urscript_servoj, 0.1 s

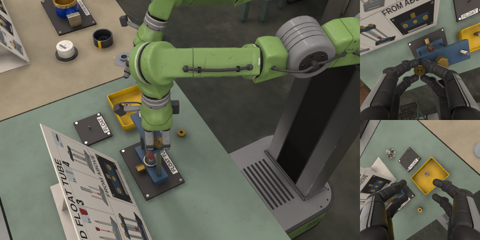R joints 0 -33 78 62 149 101 -76, 535 -198 182, 39 0 -92, -65 -70 -28, 54, tips 18 -35 146, 18 35 146, -18 35 147, -18 -35 147. L joints -16 19 60 20 137 124 -141, 595 51 199, 0 0 -100, -41 -91 0, 2, tips 19 10 146, 18 -9 146, -18 -9 146, -18 8 146. Torso joints 848. Base. Camera 819 532 962, -31 -53 -79, -88 48 2
servoj([0.0021, -0.5771, 1.3602, 1.0865, 2.5965, 1.7685, -1.3314]) # right
rq_move(147) # right
set_thumb([0.018, -0.035, 0.146]) # right
set_index([0.018, 0.035, 0.146]) # right
set_middle([-0.018, 0.035, 0.147]) # right
set_ring([-0.018, -0.035, 0.147]) # right
servoj([-0.2777, 0.3328, 1.0458, 0.3560, 2.3912, 2.1558, -2.4632]) # left
rq_move(250) # left
set_thumb([0.019, 0.010, 0.146]) # left
set_index([0.018, -0.009, 0.146]) # left
set_middle([-0.018, -0.009, 0.146]) # left
set_ring([-0.018, 0.008, 0.146]) # left
set_torso([0.848])
set_base([0.000, 0.000, 0.0000])

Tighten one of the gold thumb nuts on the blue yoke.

set_thumb([0.018, -0.034, 0.146]) # right
set_index([0.018, 0.034, 0.146]) # right
set_ring([-0.018, -0.036, 0.147]) # right
servoj([-0.2758, 0.3379, 0.9850, 0.4462, 2.3583, 2.2124, -1.9934]) # left
rq_move(232) # left
set_thumb([0.019, 0.013, 0.146]) # left
set_index([0.018, -0.015, 0.147]) # left
set_middle([-0.018, -0.014, 0.146]) # left
set_ring([-0.018, 0.014, 0.146]) # left
set_base([0.000, 0.000, -0.0001])
